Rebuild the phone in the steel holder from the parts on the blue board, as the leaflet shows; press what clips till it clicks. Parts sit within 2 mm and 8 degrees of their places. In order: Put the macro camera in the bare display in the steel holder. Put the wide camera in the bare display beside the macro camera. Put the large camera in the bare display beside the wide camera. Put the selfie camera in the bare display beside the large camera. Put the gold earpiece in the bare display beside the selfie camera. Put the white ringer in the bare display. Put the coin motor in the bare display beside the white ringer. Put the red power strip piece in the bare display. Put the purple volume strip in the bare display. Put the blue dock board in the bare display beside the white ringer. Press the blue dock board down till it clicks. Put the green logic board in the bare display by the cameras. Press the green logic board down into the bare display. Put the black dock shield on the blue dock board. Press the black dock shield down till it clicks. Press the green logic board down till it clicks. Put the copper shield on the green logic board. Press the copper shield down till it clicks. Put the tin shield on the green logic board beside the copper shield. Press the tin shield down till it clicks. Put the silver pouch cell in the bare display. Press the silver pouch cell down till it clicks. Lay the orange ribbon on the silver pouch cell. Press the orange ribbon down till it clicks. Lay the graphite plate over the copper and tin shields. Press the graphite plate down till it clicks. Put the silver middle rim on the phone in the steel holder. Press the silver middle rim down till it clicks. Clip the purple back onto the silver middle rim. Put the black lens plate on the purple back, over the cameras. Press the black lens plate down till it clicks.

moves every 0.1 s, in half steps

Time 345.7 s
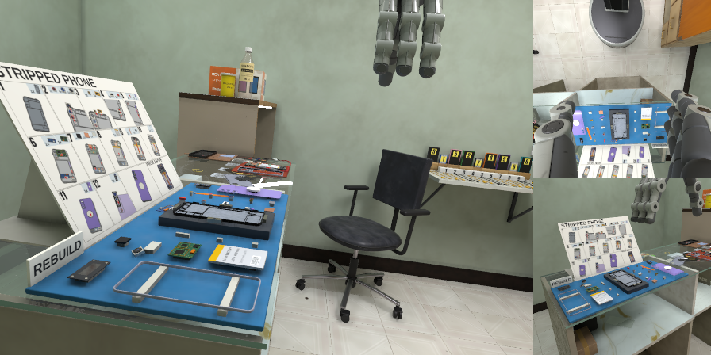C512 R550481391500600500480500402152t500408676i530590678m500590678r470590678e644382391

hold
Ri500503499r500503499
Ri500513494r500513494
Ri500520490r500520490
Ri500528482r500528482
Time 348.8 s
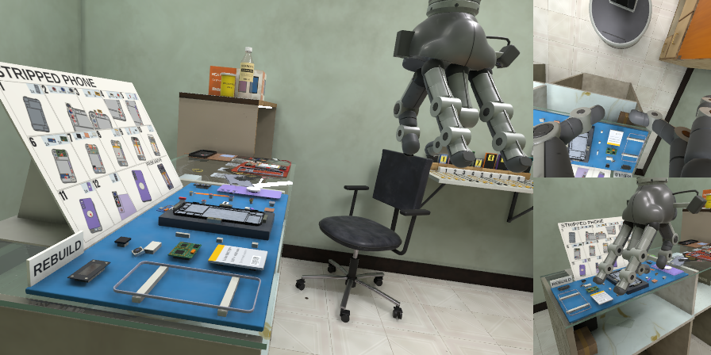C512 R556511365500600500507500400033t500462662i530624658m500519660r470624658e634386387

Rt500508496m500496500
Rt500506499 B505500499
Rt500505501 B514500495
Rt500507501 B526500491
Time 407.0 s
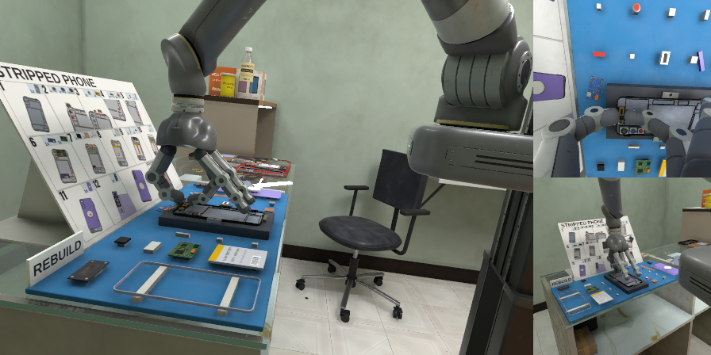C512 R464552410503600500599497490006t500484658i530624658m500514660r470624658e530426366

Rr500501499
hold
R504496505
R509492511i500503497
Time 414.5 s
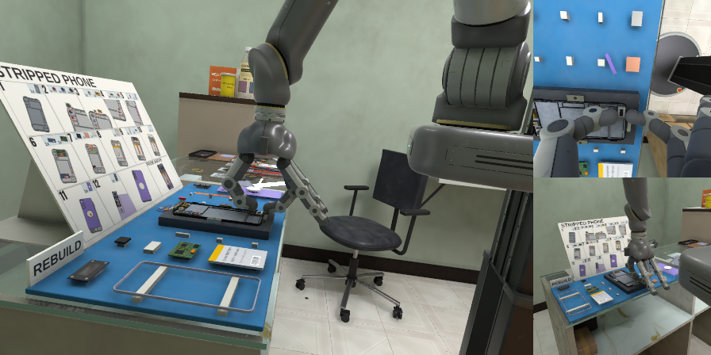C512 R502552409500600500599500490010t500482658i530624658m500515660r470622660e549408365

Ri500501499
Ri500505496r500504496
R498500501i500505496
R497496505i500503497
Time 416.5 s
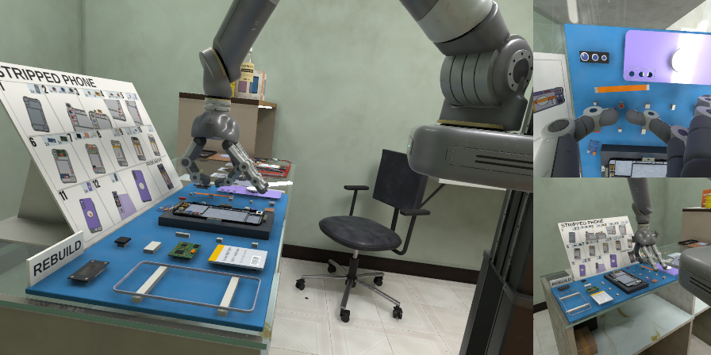C512 R472551446500600500599500490010t500483658i530622660m500516660r470625657e523422386

hold
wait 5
R500504500
R500510500
R500516500
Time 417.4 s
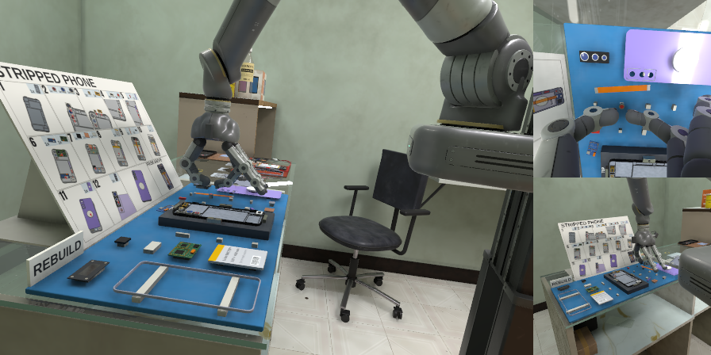C512 R471552446500600500599500490010t500483658i530622660m500516660r470625657e522423386

R500518500
R501516502
R500514500
R502508499
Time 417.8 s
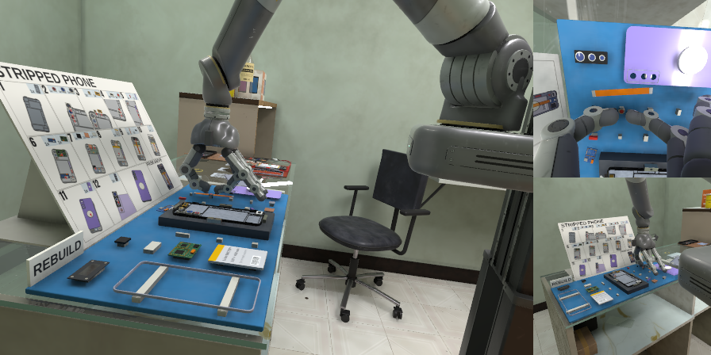C512 R471556446500600500599500490010t500483658i530622660m500516660r470625657e521425387

R502504499
R500502500
hold
hold
Rt500504500i500503497m500496500
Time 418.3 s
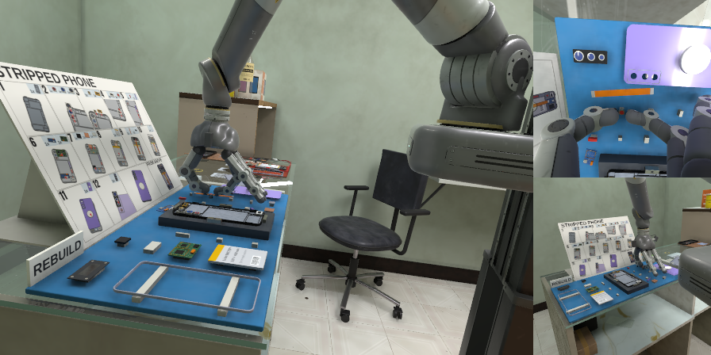C512 R471556446500600500599500490010t500483658i530622660m500516660r470625657e521425387

Rt500505500m500495500
hold
Rt500504500m500495500
Rt500499500i500503497m500499499r500499501
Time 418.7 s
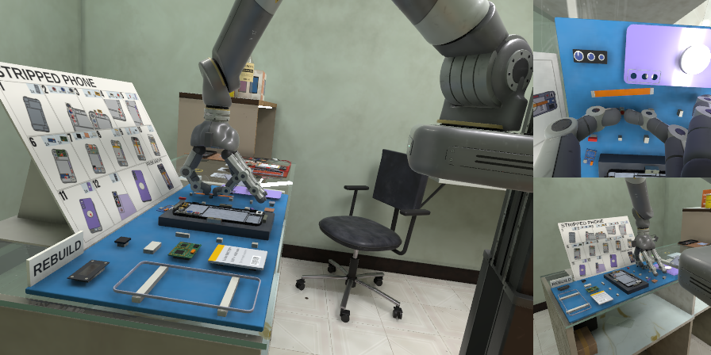C512 R471556446500600500599500490003t500486658i530621660m500513661r470625657e521425387

Rt500499499i500502498r500497502
Rr500497503
Rt500501499i500502498m500498499r500497503
Rr500498502
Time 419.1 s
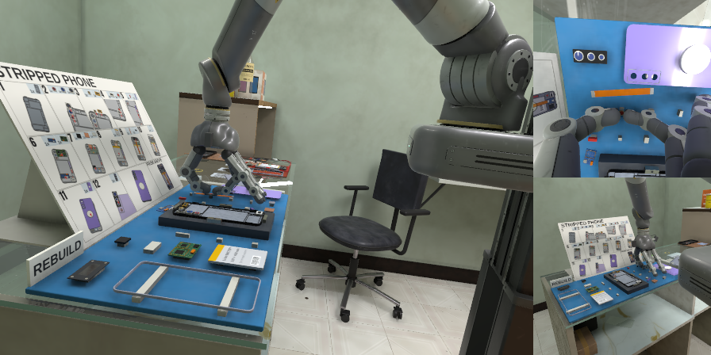C512 R472556446500600500599500490004t500485658i530619662m500512660r470623659e521425387

Rr500499500
hold
R502498499r500499500
R503494497500494500500
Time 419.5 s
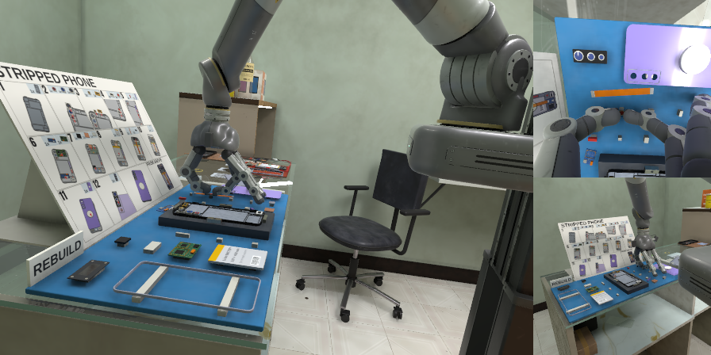C512 R472556446500600500599500490004t500485658i530618663m500512660r470621660e521425386

R508488491500486500500
R518482475500466500500
R528476459500442500500
R540476445500422500500
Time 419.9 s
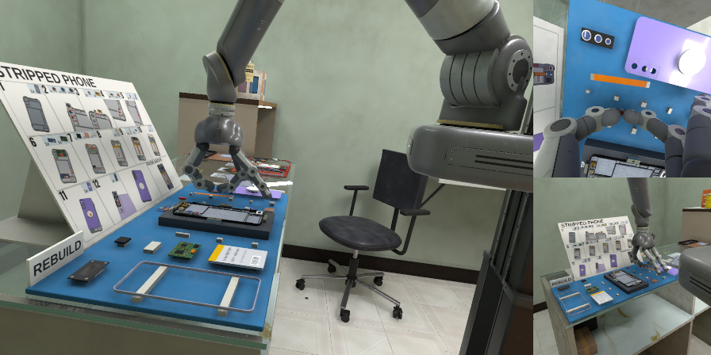C512 R475552441500600500599500516004t500485658i530618663m500512660r470620660e526418386

R549482433500408500500
R550490429499402498500
R550496429499404498500
R549500431500412500500
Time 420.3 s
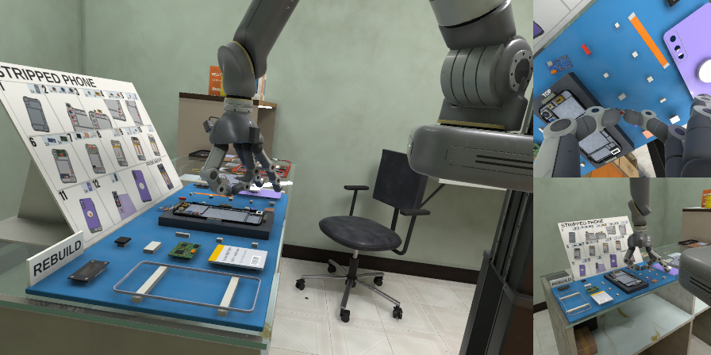C512 R486550425500600500562500578004t500485658i530618663m500512660r470620660e538405388

R547500435500422500500
R541500443499438498500
R534500453499454498500
R524500467500472500500
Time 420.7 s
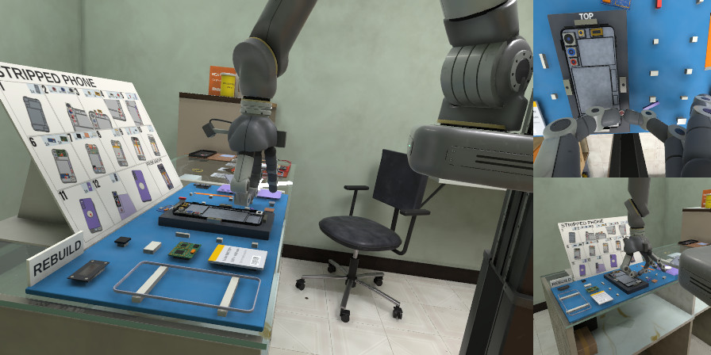C512 R496550413500600500517500599004t500485658i530618663m500512660r470620660e545398389

R515500477500486500500
R510500487499494498500
R503500495
hold
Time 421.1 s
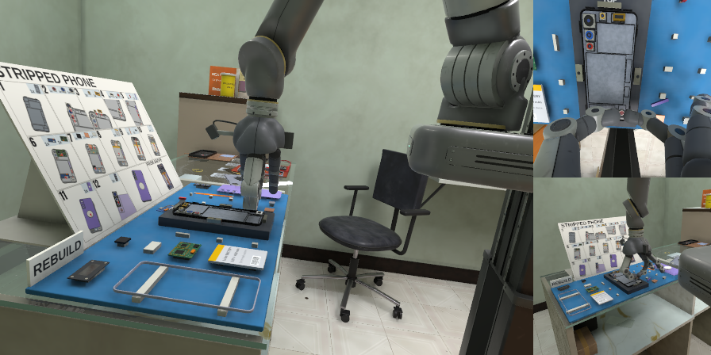C512 R498550409500600500510500600004t500485658i530618663m500512660r470620660e547397389

hold
hold
hold
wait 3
R500504500
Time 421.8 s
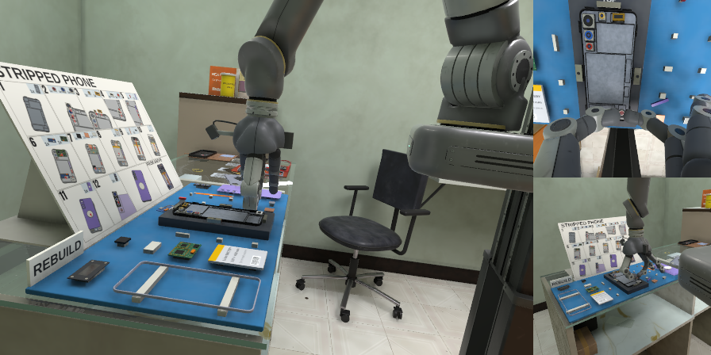C512 R498550409500600499510501599004t500485658i530618663m500512660r470620660e547397389

R501508502
R501510502
R500510500
R500506500503500500500
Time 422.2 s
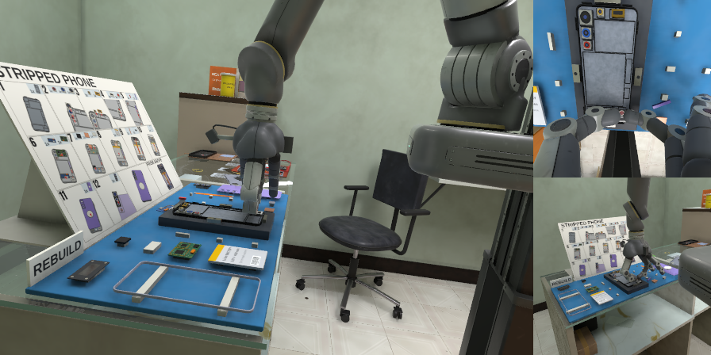C512 R498552409500600500510500599004t500485658i530618663m500512660r470620660e545399389

R500504500t500501500i500503498
Rt500501500i500501499m500499500
Rt500499500i500501500m500501500
Rt500498500i500499501m500503500
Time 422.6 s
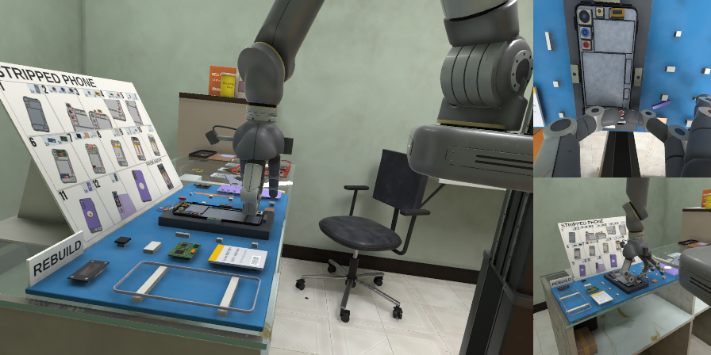C512 R498552409500600501510499599004t500485658i530620661m500512660r470620660e545399388

Rt500497500
Rt500498500
hold
hold
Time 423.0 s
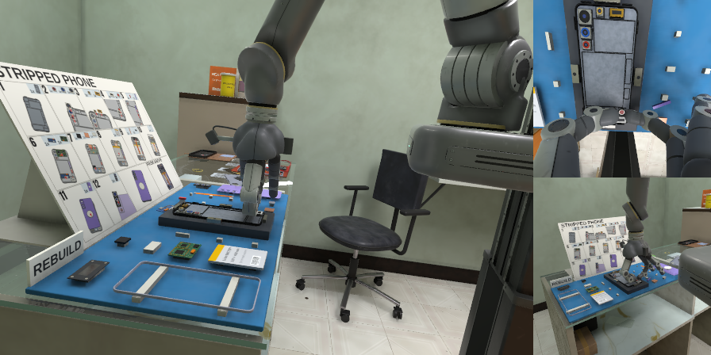C512 R498552409500600501510499599008t500483658i530619663m500514660r470620660e545399388

R497496503498506501500
R489492506498516501500m500501501
R473488517500536500500i500502498r500502499
R455488527500556500500t500497500i500504496m500503500r500503498
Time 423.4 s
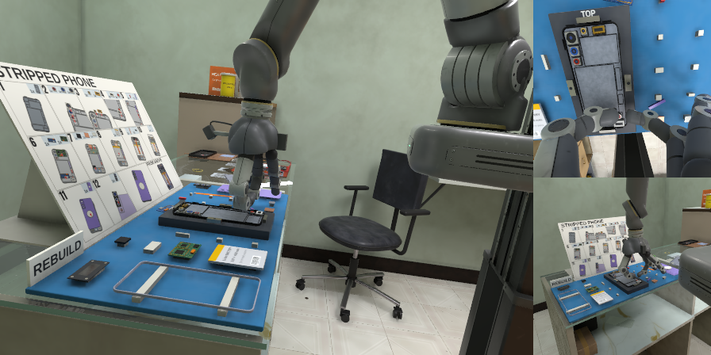C512 R495551411499600500525500597009t500483658i530619662m500515660r470620660e545399387

R439492536500578500500i500505495r500503497
R428498542500592500500i500505496r500502498
R422500544500598500500
R423502546500596500500r500502499
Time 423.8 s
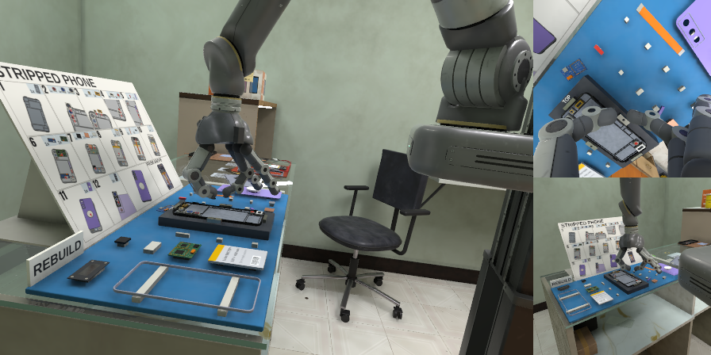C512 R478550421500600500585500553014t500480658i530621661m500517660r470624657e536409381

R425502544500586500500i500505496
R429502543501574502500
R440502537501556502500
R449500529500540503500
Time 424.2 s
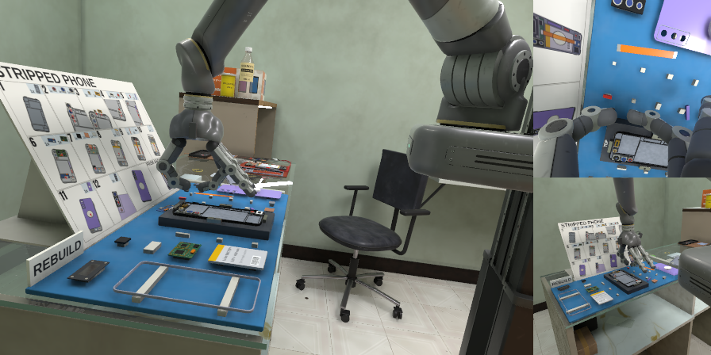C512 R463550430501600500600499503014t500480658i530624657m500518660r470625657e526423378

R463500521500524503500
R476500515500512503500
R486500509501506502500
R494500505
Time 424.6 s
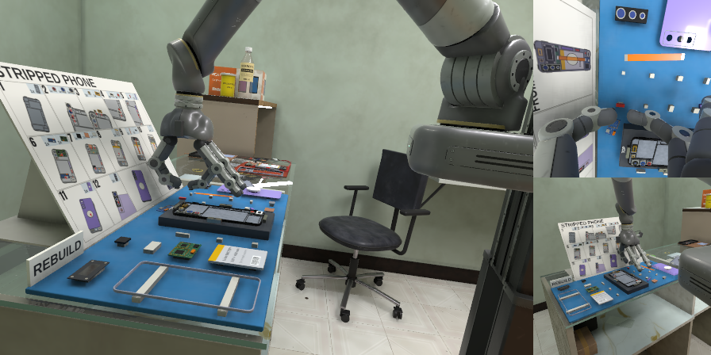C512 R458550432500600500600500494014t500480658i530625657m500518660r470625657e522427379

hold
hold
hold
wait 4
R500504500499502498500
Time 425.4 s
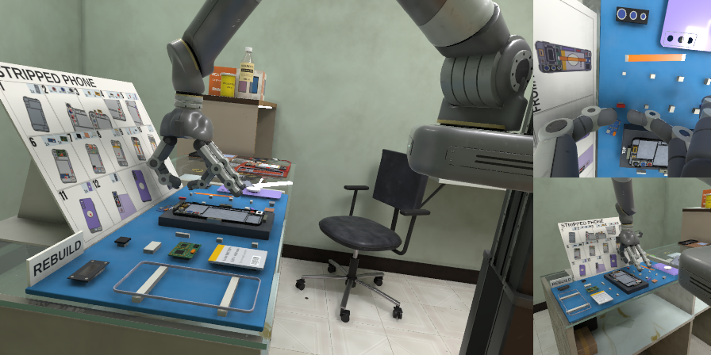C512 R458550432500600501600500494014t500480658i530625657m500518660r470625657e522427379

R499510498
R497516500498504501500
R498520501498506501500
R500518500
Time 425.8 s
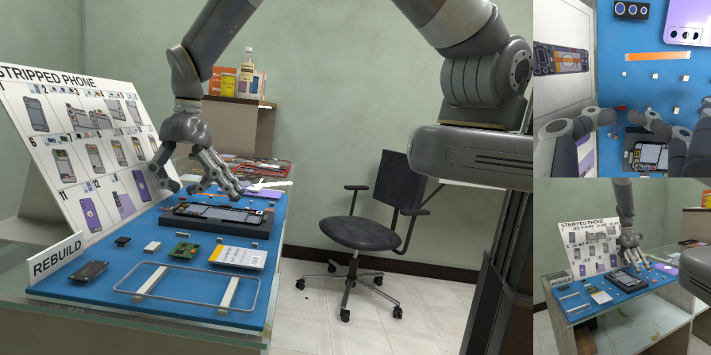C512 R458554432500600499600500491014t500480658i530625657m500518660r470625657e520430380

R499514498
R500508500
R500504500
hold
